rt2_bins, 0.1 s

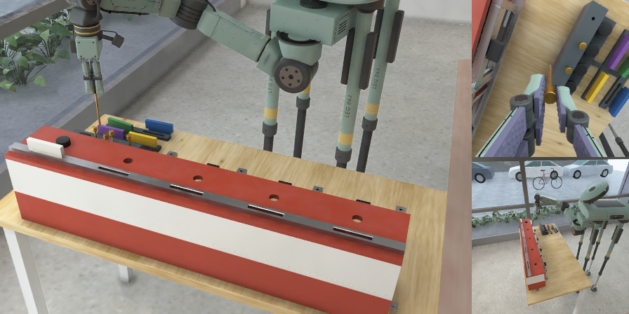R 667 -365 1041, 0 0 -100, -78 -63 0, 12. Base. Camera 1514 627 1679, -69 -45 -56, -55 83 2

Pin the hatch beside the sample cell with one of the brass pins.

0 131 149 134 128 130 149 255 128 128 128
